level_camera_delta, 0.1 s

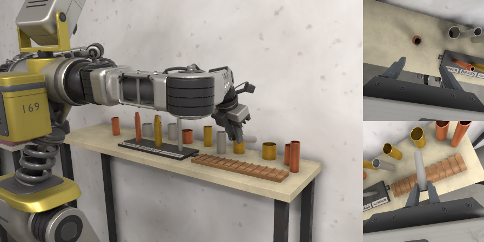R 152 279 967, 25 89 38, 66 13 -74, 21. L -326 216 1411, 12 98 16, 78 0 -62, 88. Base. Camera 393, -1 22 97, 100 4 0

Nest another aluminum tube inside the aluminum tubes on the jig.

R482484523494508515479 L543507501502500498493
